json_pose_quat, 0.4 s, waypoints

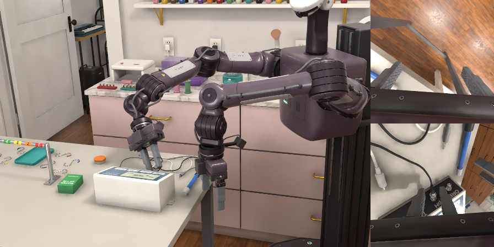R 650 83 53, -8 67 -74, -69 50 53, 26. L 528 278 28, 0 0 -100, 0 100 0, 110. Camera 919 1409 688, -26 -90 -35, -96 29 -4
{"right": {"position": [0.650, 0.083, 0.053], "rotation": [0.100, -0.359, 0.860, 0.349], "gripper": 0.026}, "left": {"position": [0.528, 0.278, 0.028], "rotation": [0.002, 0.001, -1.000, 0.001], "gripper": 0.110}}

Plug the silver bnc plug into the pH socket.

{"right": {"position": [0.645, 0.059, 0.104], "rotation": [0.129, -0.376, 0.866, 0.303], "gripper": 0.034}, "left": {"position": [0.527, 0.276, 0.029], "rotation": [0.000, 0.000, -1.000, 0.000]}}
